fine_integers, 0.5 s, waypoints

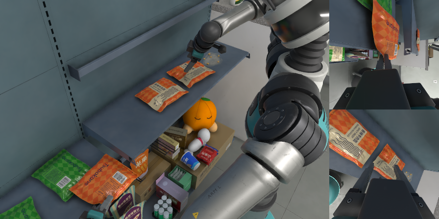R 355 -343 200, 39 -38 -84, 10 -89 45, 60. L 429 239 20, 16 -85 -51, -7 -52 85, 2. Camera 125 575 799, 25 -69 -68, -94 -35 1
35456,-34285,20021,26468,2578,5061,5985,42868,23874,1991,21094,250,2129,199

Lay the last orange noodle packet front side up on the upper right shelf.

35433,-34273,20021,26467,2576,5066,5985,43694,22220,9306,23114,-1024,2780,0
